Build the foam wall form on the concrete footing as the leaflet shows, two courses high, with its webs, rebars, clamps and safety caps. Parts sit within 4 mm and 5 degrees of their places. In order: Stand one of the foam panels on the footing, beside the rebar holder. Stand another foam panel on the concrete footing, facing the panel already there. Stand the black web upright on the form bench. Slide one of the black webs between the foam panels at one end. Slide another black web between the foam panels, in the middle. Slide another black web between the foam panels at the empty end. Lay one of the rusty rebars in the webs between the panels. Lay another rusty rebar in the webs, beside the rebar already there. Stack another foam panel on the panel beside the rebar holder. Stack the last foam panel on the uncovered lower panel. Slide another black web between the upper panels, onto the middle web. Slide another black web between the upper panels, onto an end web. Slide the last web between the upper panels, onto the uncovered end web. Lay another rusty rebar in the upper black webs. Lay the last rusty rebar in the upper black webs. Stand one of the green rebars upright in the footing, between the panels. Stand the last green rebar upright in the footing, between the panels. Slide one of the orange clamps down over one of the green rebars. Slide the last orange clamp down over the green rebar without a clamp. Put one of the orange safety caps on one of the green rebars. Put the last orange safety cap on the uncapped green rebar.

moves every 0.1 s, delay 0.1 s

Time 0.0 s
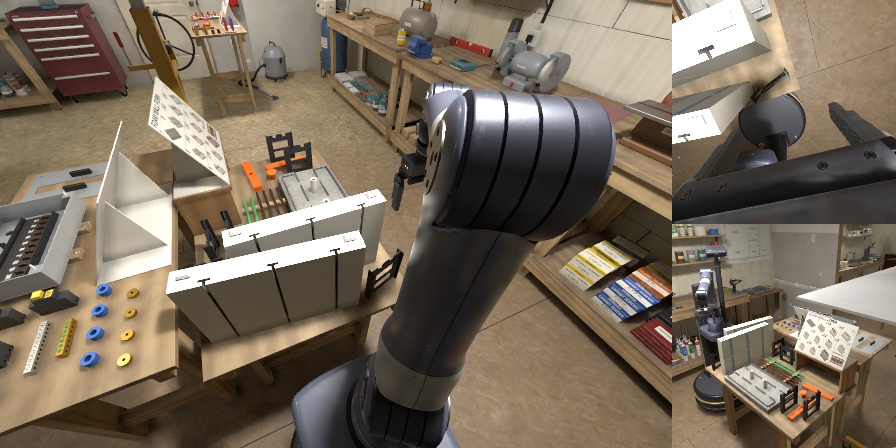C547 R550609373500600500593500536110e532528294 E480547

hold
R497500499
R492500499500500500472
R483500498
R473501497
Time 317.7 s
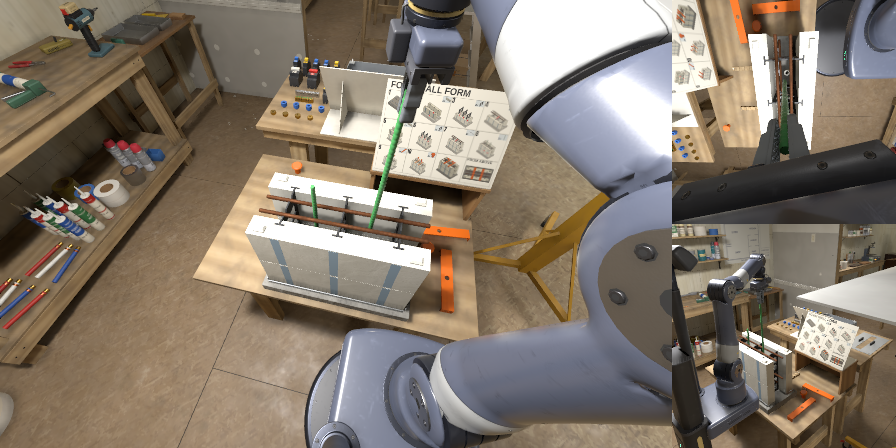C556 R527567348499600503504503400012e544524265 E513556

R496531506498500499500
R499536502
R501543500499500500500
R501545498
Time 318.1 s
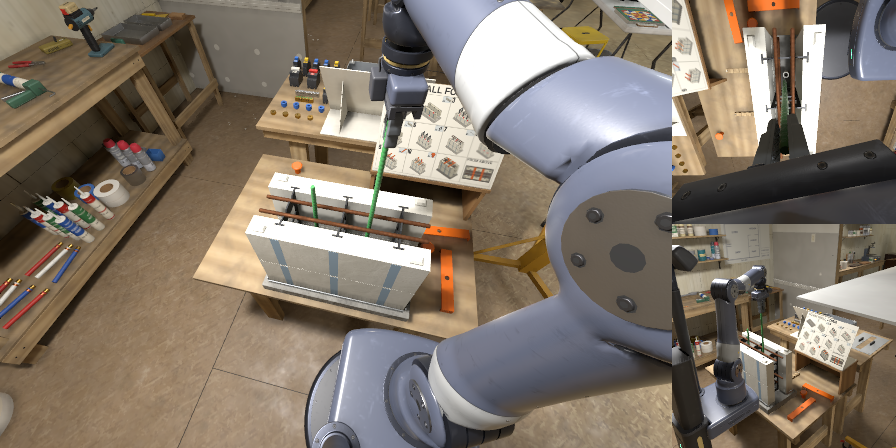C556 R525584351500600501504501400012e544524268 E513556

R500544498
R501538499
R501530499
R501520499
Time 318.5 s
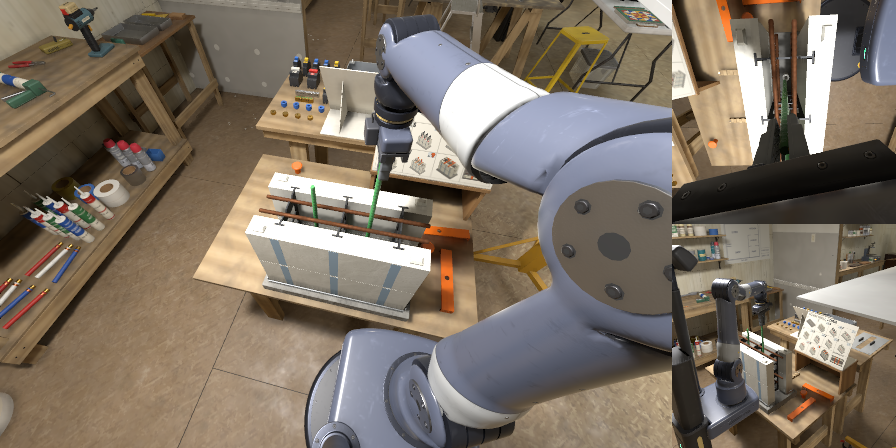C556 R525603351501600501504501400012e543524270 E513556

R501511499
R501504499
hold
hold
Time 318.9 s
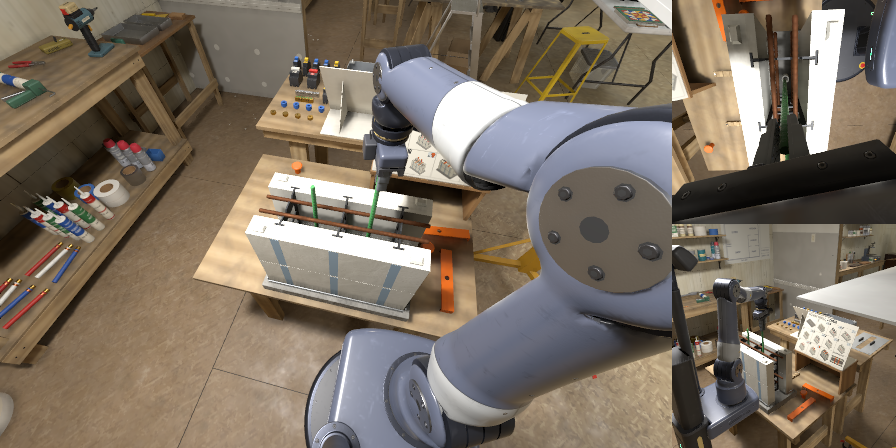C556 R525608351501600500504500400012e543525271 E513556

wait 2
R501500499
R501501499
R502503500499501500500
R502503500
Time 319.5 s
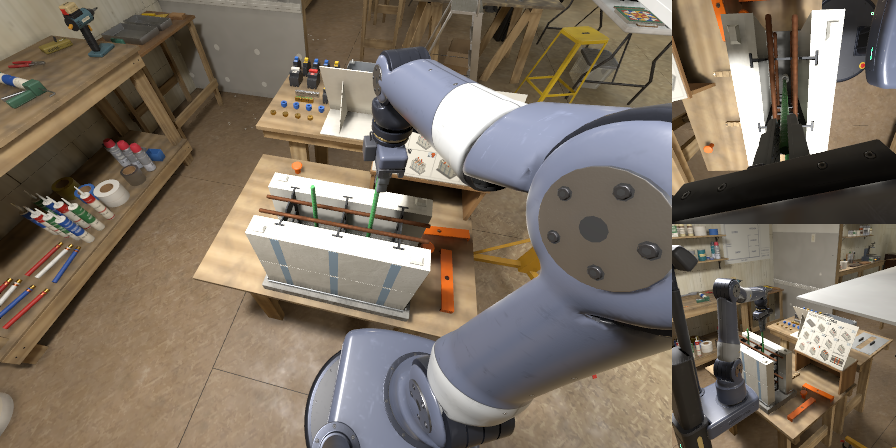C556 R525609351501600500504500400012e543525272 E513556

R501504499
R501504499
R501503499
R501503499
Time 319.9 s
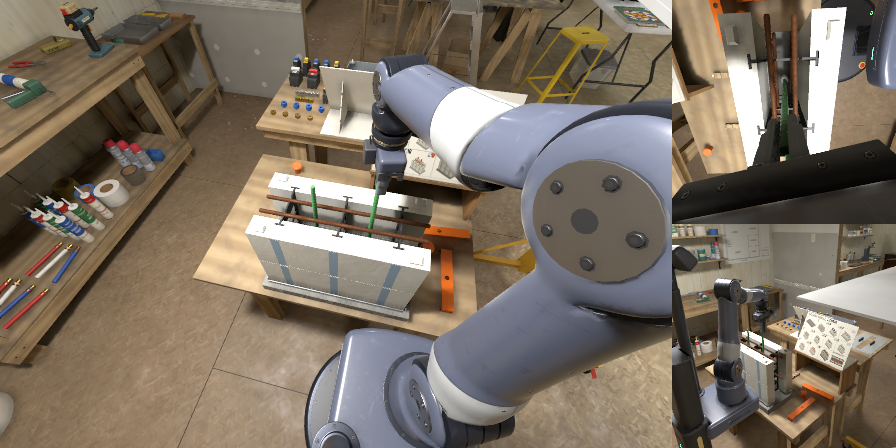C556 R526612351501600499503499400012e543525273 E513556

R501504499
R501504499
R501503499
R500503499
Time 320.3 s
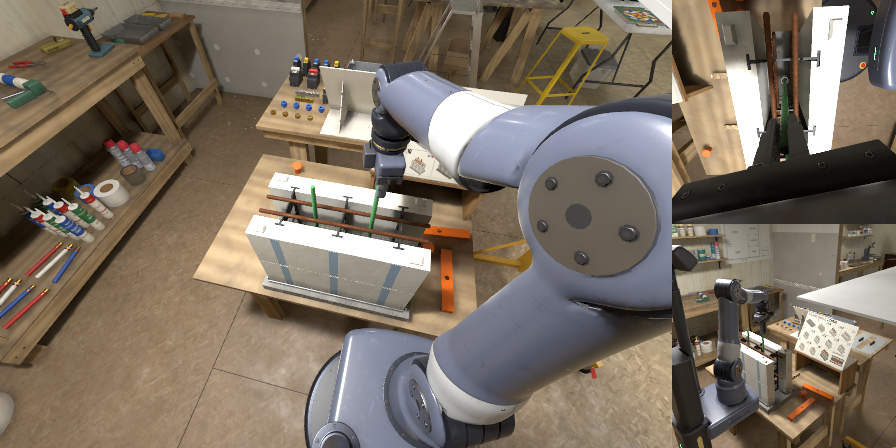C556 R526614351501600499503499400012e543525274 E513556

R500502500
R501500500
hold
hold
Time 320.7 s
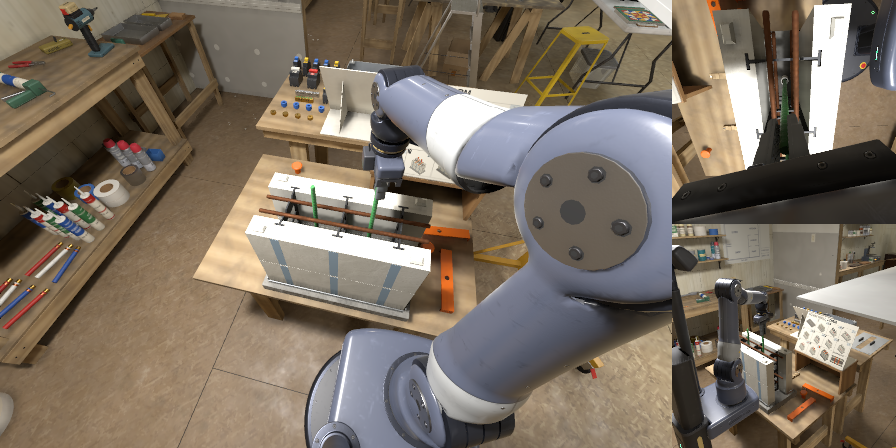C556 R526615351501600499503499400012e542525274 E513556

hold
R500501499
R500504499
R501508499
R501512499
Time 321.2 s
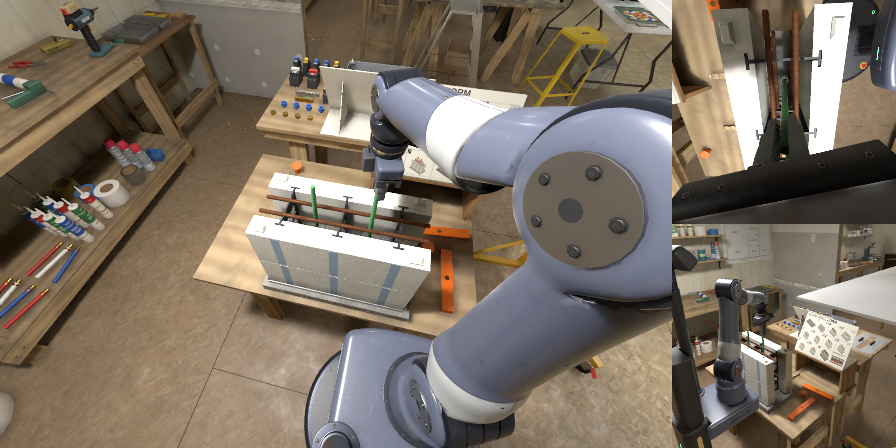C556 R526617351501600499503499400012e542525275 E513556

R501517499
R501519499
R501518500
R500514500
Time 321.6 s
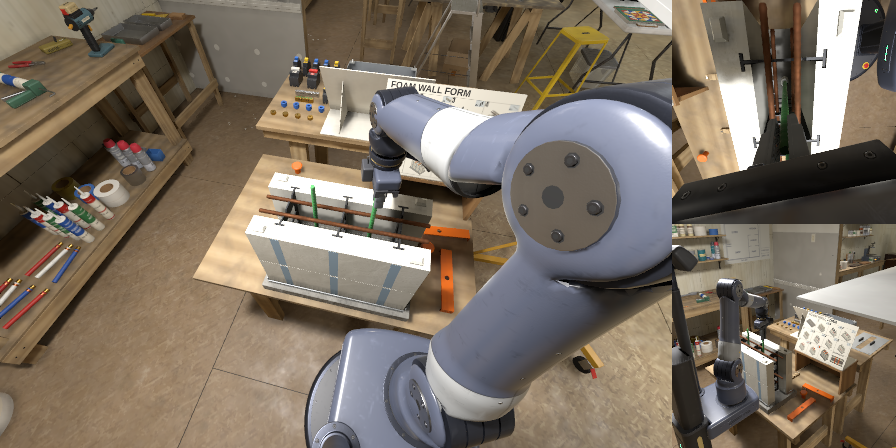C556 R526625351501600500503499400012e542526279 E513556

R500509499
R501505499
hold
hold
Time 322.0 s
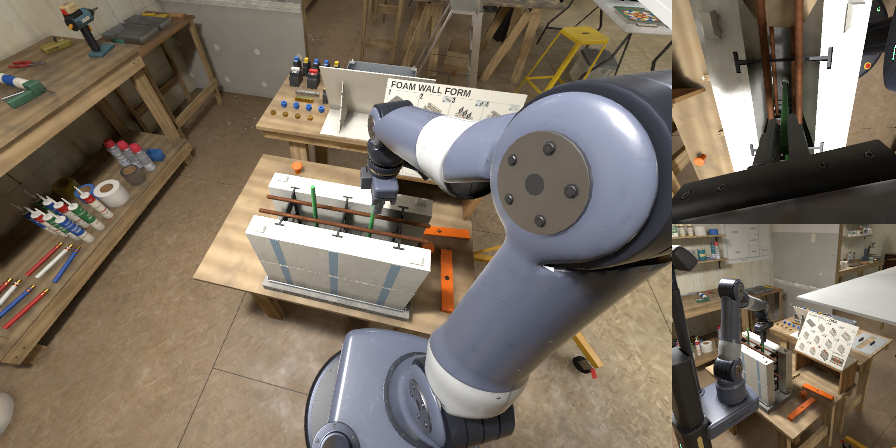C556 R526629351501600499503499400012e541527280 E513556

hold
R501498500
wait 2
R500499499
R500500499500500500514
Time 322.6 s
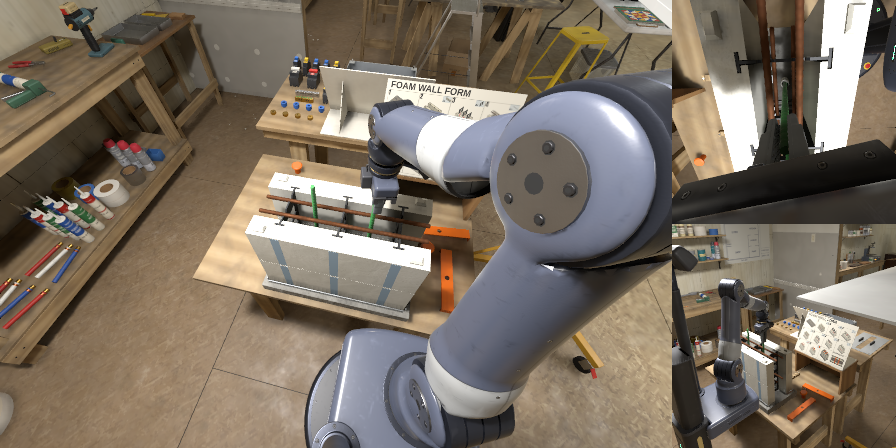C556 R526629351501600499503499400012e541527280 E513556

hold
R501502499
hold
hold
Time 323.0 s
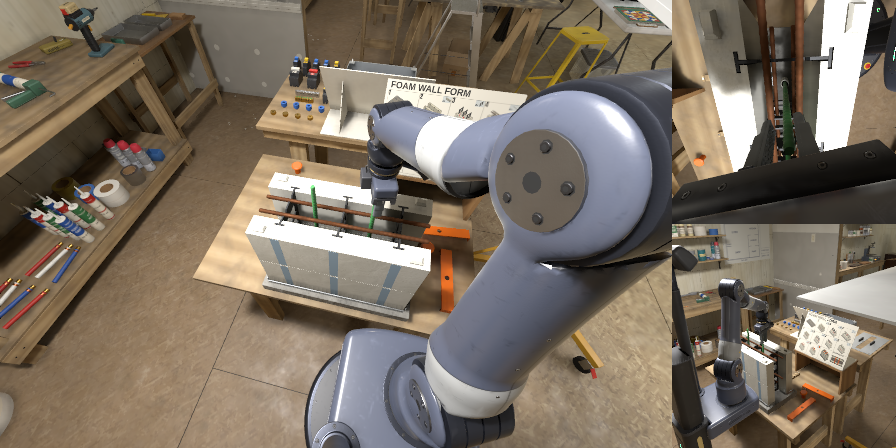C556 R526629351501600499503499400026e541527280 E513556

hold
R501493499
R501486499
R501478499
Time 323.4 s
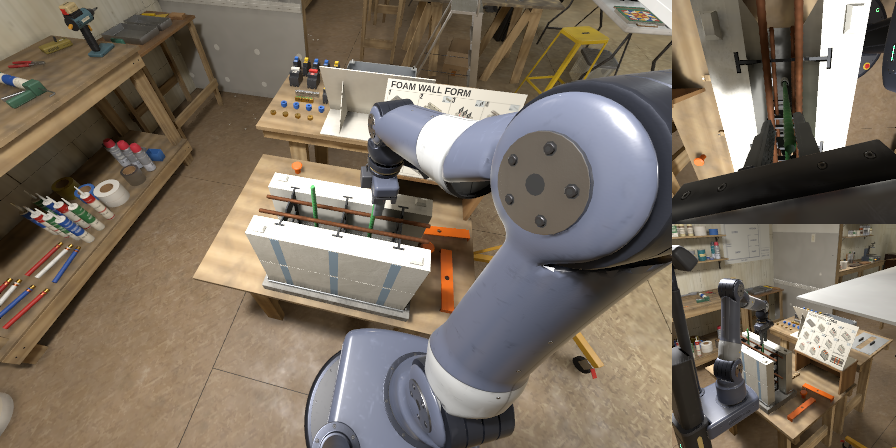C556 R526626351501600499503499400026e541526279 E513556

R501472499
R501468499
R501469499500499500500
R505476499500498500500
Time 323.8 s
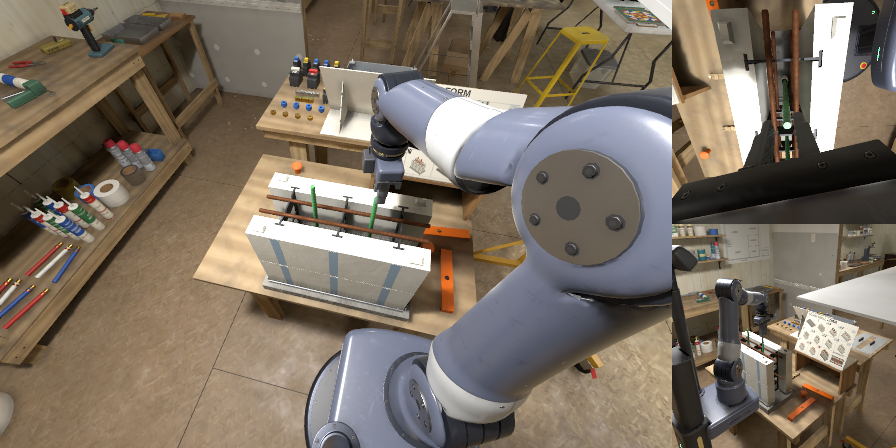C556 R526613351501600499504499400026e543525274 E513556

R512485500500497500536
R523496501500495500500
R532505501500493500500
R540513501500490500500
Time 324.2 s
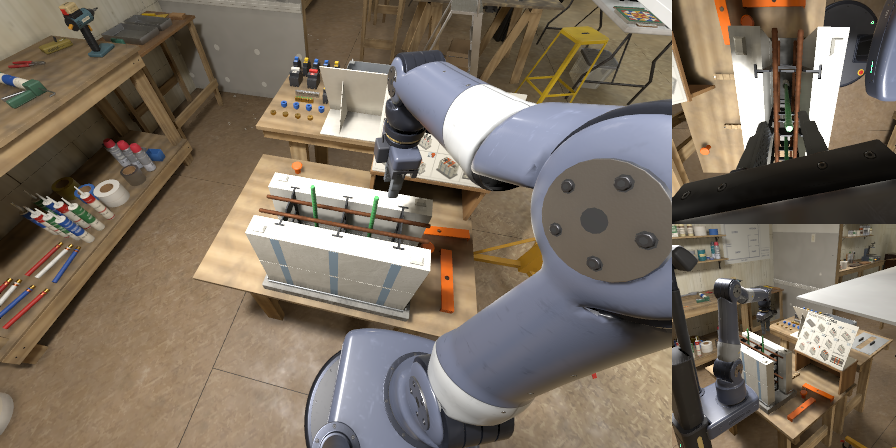C556 R535611351501600499512499401047e545525272 E513556

R545519501500488500500
R547524502500487500500
R546526502500486499500
R546526502500485499500
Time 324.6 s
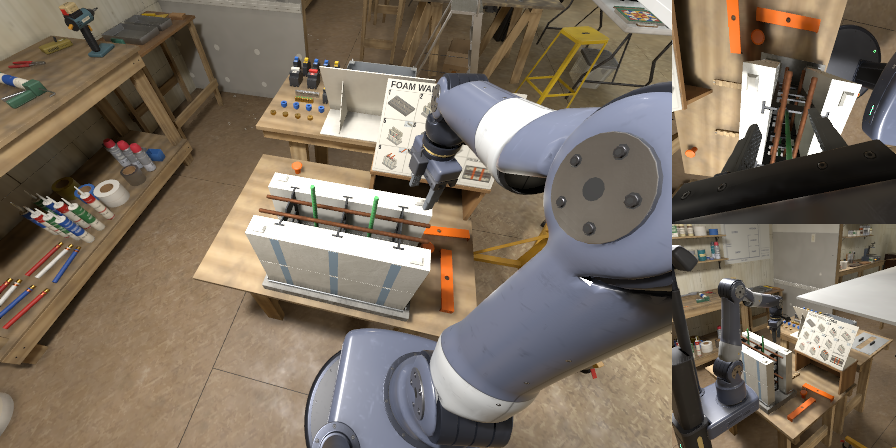C556 R555621353500600499531499405062e548526277 E513556

R545527501500484500500
R543530501501484500500
R542533502501484499500
R539535502500483499500
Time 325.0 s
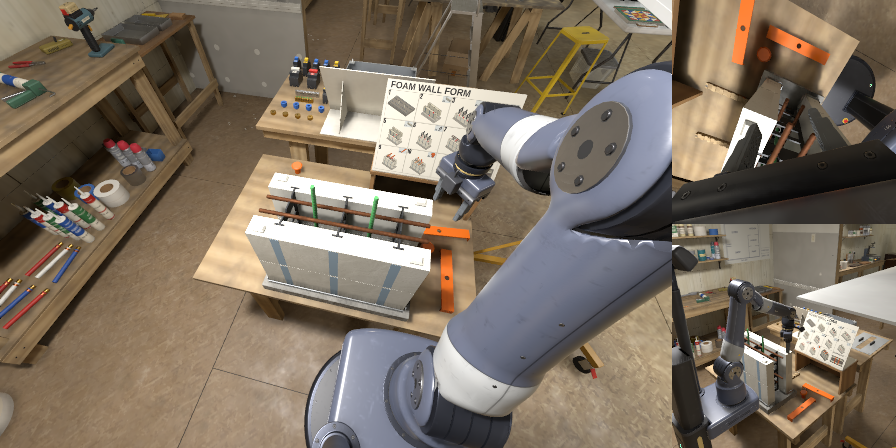C556 R574634354500600500553500415062e555529285 E513556

R536538502500483499500
R533540501500483499500
R530543501500483500500
R526545501501483500500
